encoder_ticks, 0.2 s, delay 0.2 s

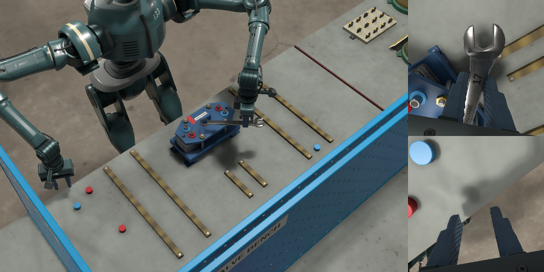R joints 63 104 -97 117 -100 58 43, 246 -486 853, 0 0 -100, -45 -89 0, 35. L joints 105 25 -114 82 106 -75 97, 531 125 995, 2 0 -100, 71 -70 1, 20. Torso joints 427. Base. Camera 1289 -699 2364, -47 39 -80, 64 77 0
2767,3232,941,3380,905,2704,2534,35,3246,2332,756,2976,3255,1194,3156,20,427,0,0,2048

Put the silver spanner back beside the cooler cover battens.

2767,3232,942,3381,905,2705,2534,35,3251,2326,725,2974,3272,1223,3514,0,426,0,0,2048
